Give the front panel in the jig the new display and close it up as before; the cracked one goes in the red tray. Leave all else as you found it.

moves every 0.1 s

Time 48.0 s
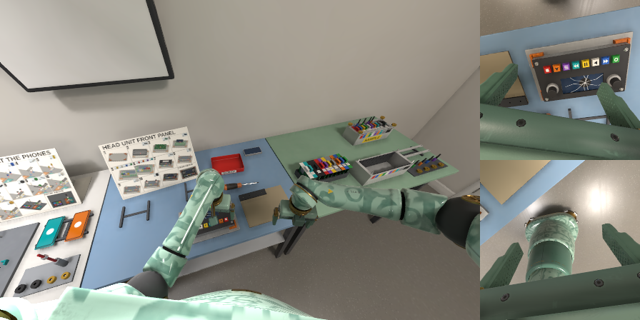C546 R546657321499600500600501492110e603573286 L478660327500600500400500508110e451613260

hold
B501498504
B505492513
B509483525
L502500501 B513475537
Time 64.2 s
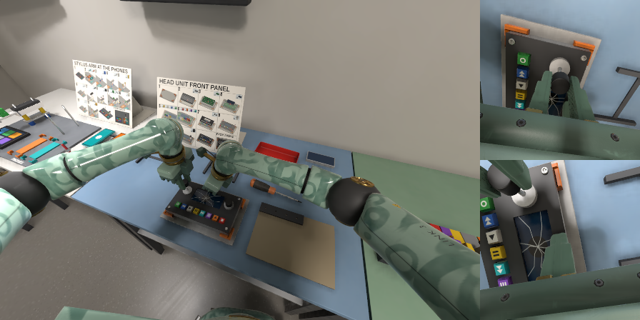C546 R471630340459590514533500595000e555574296 L451621338500600500533499594023e395568292

R500491499 L454501502
R501483498500500499500 L449502501
R504480496500500498510 L456506500
R508486494498500495509 L469516500
R511492491497500493506 L480526500500500501500
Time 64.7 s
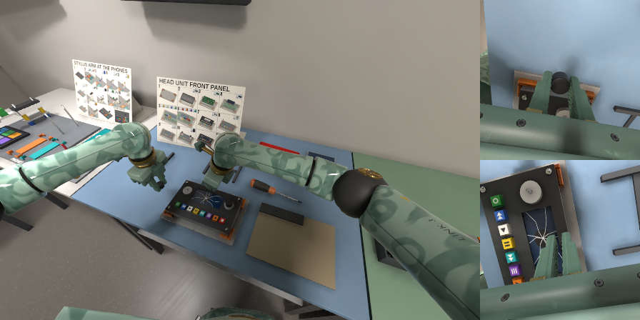C546 R473623338464593512533500595013e557570298 L429627338501600500533500595023e384566281

R512495489496500492500 L490534500
R513497488496500491507 L498536500
R514497488497500491500 L501529500
R514497488497500491507 L501517499
R514497488496500491500 L500508499
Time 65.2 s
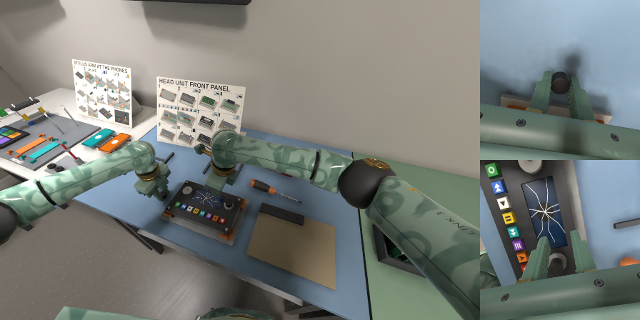C546 R481621332480598507533500595030e559565300 L427641337500600500533500595023e386573279

R514497488496500491507 L500502500501500500521
R515497488496499490500
R514497487496499491507 L501496499
R514496488497500491500 L501478499
R513497489497500491500 L502460500500500500496
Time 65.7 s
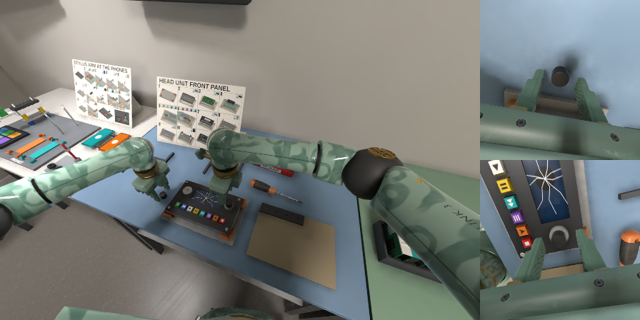C546 R489619326497600502532500595044e559560301 L428635338500600501533499594044e385571279

R508497493 L510459500499500498500
R503499497499500498500 L522468499497500495485
L540482499496500490500
L554493499495500487488
L561498499494500485500
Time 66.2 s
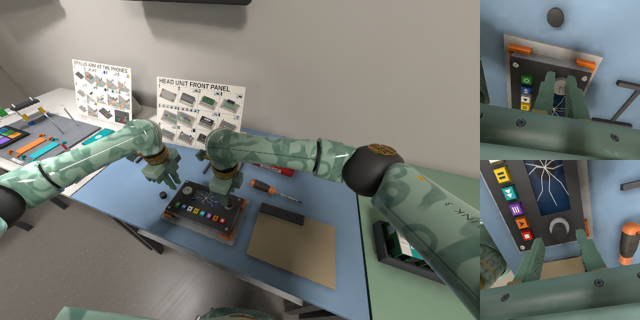C546 R490619324500600500532500595044e559558302 L447624338516599495533500594016e389569285

L563500499494500485491
L563500499494500485500
L559502499495499485495
L541511499497499489500
L523518499499500494500
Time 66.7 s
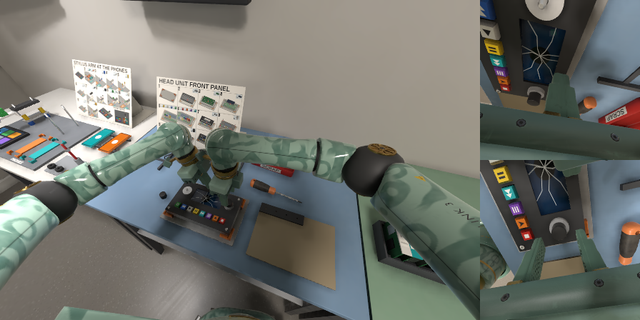C546 R490619324500600500532500595044e558558302 L475627338539591487532500595000e403577292

L509513500
L502505500500500499500
hold
hold
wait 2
L500499498
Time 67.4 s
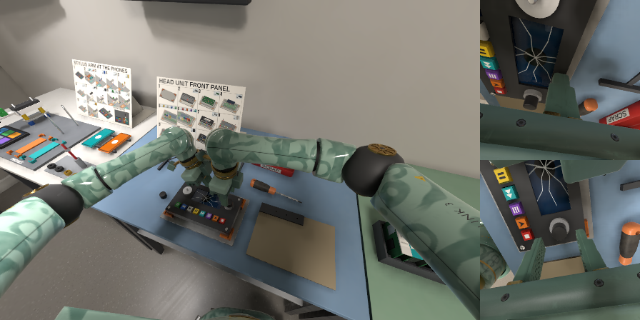C546 R490619324500600500532500595044e559558302 L477629338540591486532500595000e405579292

hold
hold
hold
R500511499 L500502499
R500521499 L500504499
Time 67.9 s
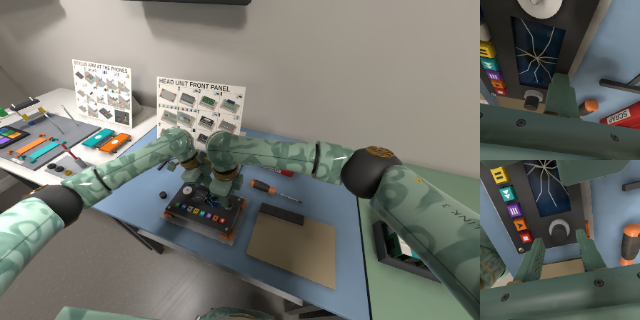C546 R490622324500600500532500595044e558559302 L477630338540591486532500595000e405579292

R499523499 L500505500
R500519499500500500500 L500506500
R500511499 L500507500
L500509500
L500510500
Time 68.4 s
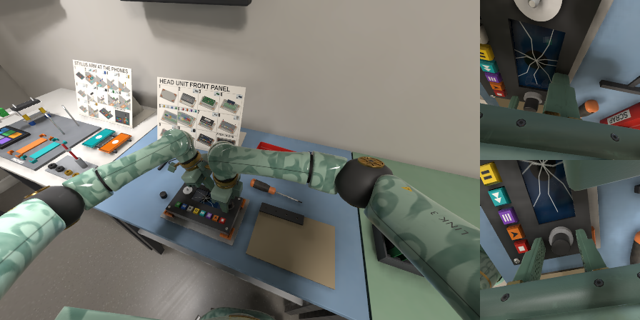C546 R490629324500600500532500595044e557564301 L477631338541590487533499595000e406580292

R500500501500500500460
R500500501500500500460
R500500501500500500462
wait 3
R500497500
R500493500
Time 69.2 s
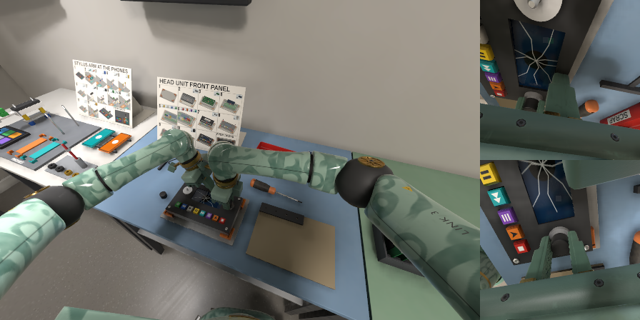C546 R490628324500600500532500595023e557564301 L477631338541590486533500595000e406580292

R500490500
R500490501
R500487501
R500484501
R500489501
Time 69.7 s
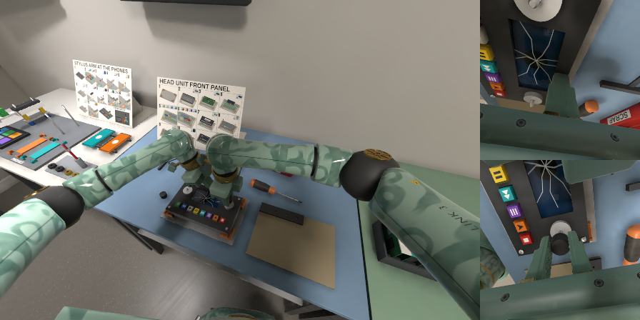C546 R490622324500600500532500595023e558560302 L477631338541590486533500595000e406580292

hold
hold
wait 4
R500501502
hold
hold
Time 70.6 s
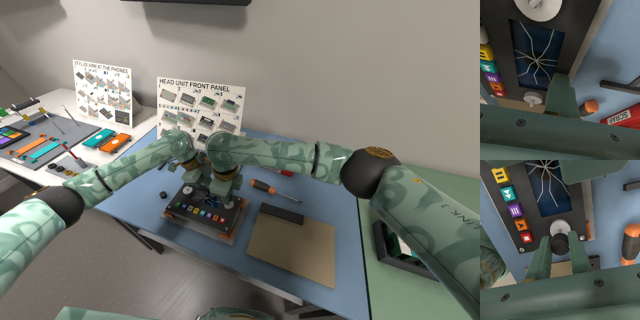C546 R490621325500600500532500595023e558559302 L477631338541590486533500595000e406580292

R500500501
R504500498 L500508499
R521500486 L500499499
R540500473 L500489499
R548500465 L500480499
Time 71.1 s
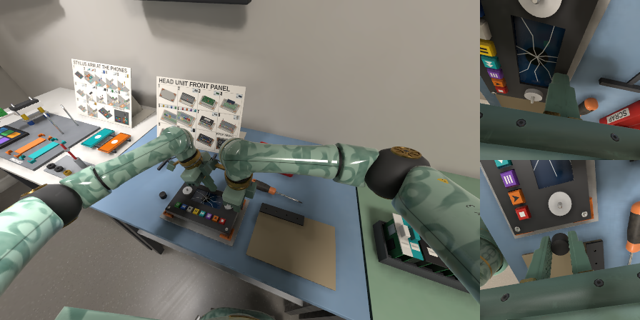C546 R501621316500600501532499595023e569559301 L477628337540591486532500595000e405579292

R548501464 L497478499501500501510
R539509471 L492486500502500504509
R529519478 L487494500502500507507
R517531487 L484498500502500508500
R507538495499500500500 L482500499503500509512
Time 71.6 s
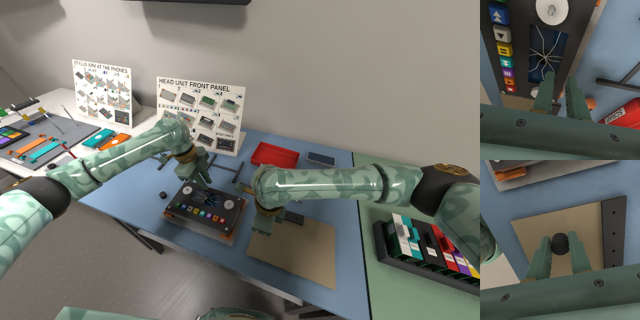C546 R517631305500600500532500595023e588563296 L470623338530595490532500595026e401574293

R502533498 L481501500503500509500
R500522499 L482502500503500509509e495498498
R500511500 L482502499503500509500
R500503500501500500521 L482501499503500509509
L481501499503500509500
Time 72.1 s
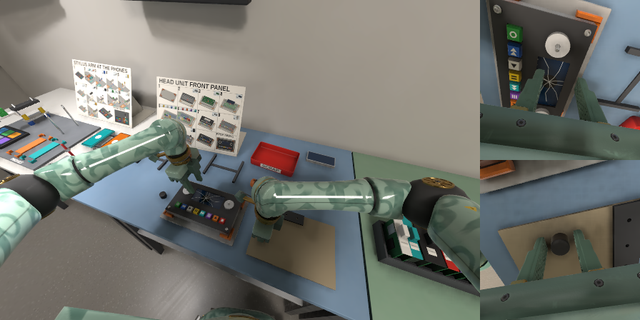C546 R518639305500600500532500595044e588570293 L460623337514599496532500595044e398571292

R500497500 L481501500503500509509
R500479500 L482501500503500509500
R497461502 L484501499503500509500
R488461509 L489501499502500506500
R476473516499500500505
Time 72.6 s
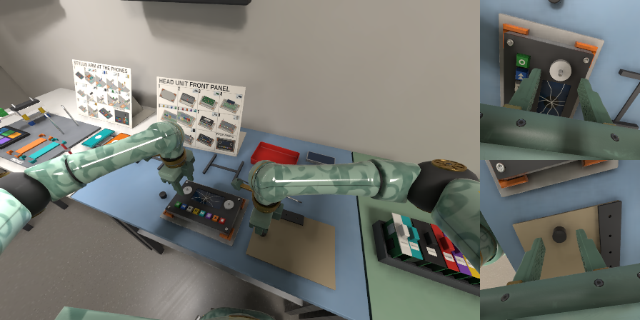C546 R514626308500600500532500595044e587562297 L452624337500600500532500595053e396569292

R464486526 L499500500
R455495533500500500503
R452499534
R455499532
R472500519
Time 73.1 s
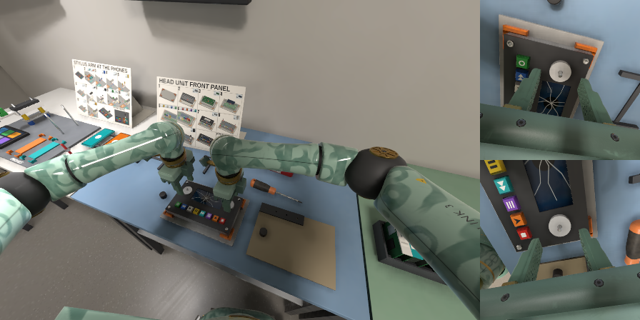C546 R491623324501600498532501595052e561560302 L453624337500600500532500595053e396569291

R491500506
hold
hold
hold
hold
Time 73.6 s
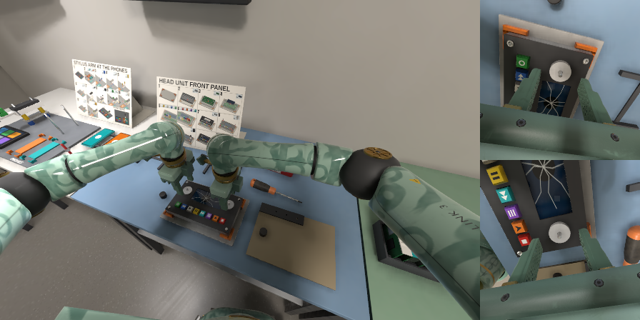C546 R490623324500600499532501595052e558560301 L453624337500600500532500595053e396569291

hold
R500500499
R500499499
R500499499
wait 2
R500508499 L500508500
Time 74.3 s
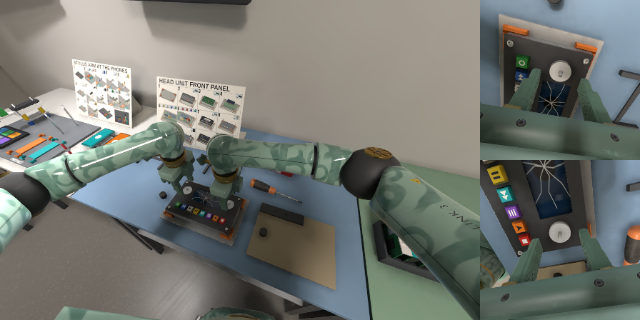C546 R490624324500600499532501595052e558560302 L453624337500600500532500595053e396569291

R500516499 L500516500
R500517499 L500517499
R500514499 L500513499
R500508500 L501507499
hold
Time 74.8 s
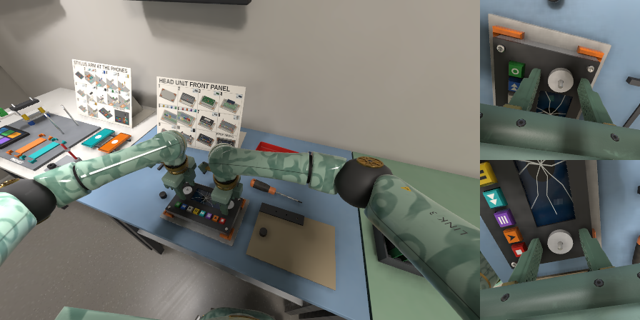C546 R490631324500600499532501595052e557564300 L453631337500600500532500595053e397572290

L500500500
R500500499501500500460 L500500500500500500460
R500500499500500500460 L500499499500500500460
R501499499500500500460 L500499499501500500460
R500499500 L500500500501500500490
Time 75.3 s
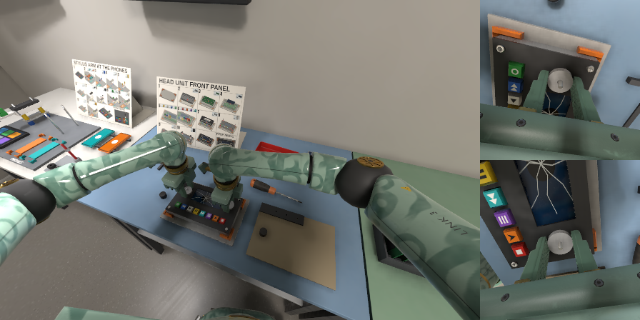C546 R490631324500600500532500595032e557564300 L453631337500600501532499595032e397573290

R500499500 L500499500500500500490
R500495499 L500494500500500500490
R500489500 L500489499
R500487500 L500487499
R500488499 L500488500
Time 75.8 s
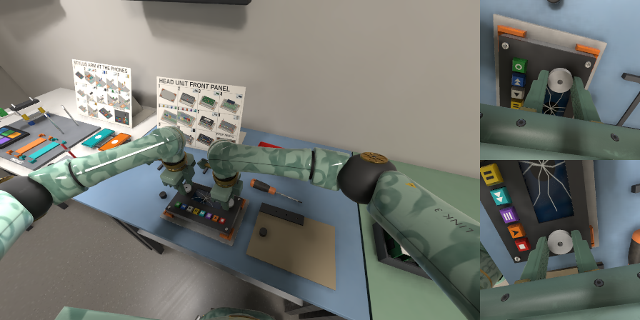C546 R490626324500600500532500595032e558562301 L453627337500600501532499595032e396571291

R500488499 L500488500
R500488500 L500488499
R500492500 L500493499
hold
hold
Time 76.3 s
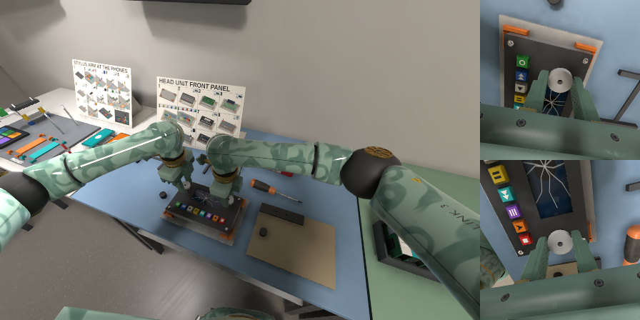C546 R490623324500600500532500595032e558559302 L452623337500600501532499595032e396568291

hold
R521500487 L479499502
R541500474e548502496 L457499505
R549499469e554502492 L450499505
R549500468 L451500505
